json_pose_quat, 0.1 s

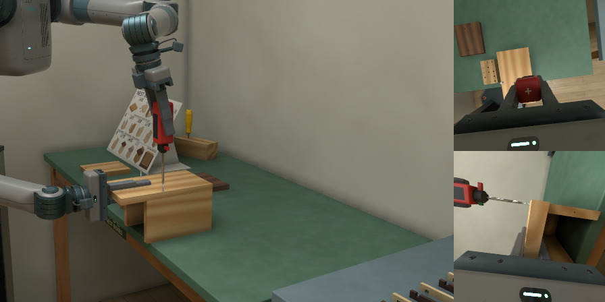R 482 -166 129, 79 61 0, 0 0 -100, 18. L 544 -208 308, 20 16 -97, 61 -79 0, 42. Base. Camera 812 -1563 599, -8 97 -25, 100 9 3
{"right": {"position": [0.482, -0.166, 0.129], "rotation": [0.635, -0.634, 0.311, -0.312], "gripper": 0.018}, "left": {"position": [0.544, -0.208, 0.308], "rotation": [0.043, -0.938, -0.320, -0.124], "gripper": 0.042}, "base": [0.000, 0.000, 0.000]}

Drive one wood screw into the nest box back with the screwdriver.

{"right": {"position": [0.482, -0.166, 0.130], "rotation": [0.640, -0.629, 0.309, -0.314], "gripper": 0.000}, "left": {"position": [0.544, -0.208, 0.297], "rotation": [0.041, -0.939, -0.319, -0.123], "gripper": 0.032}}
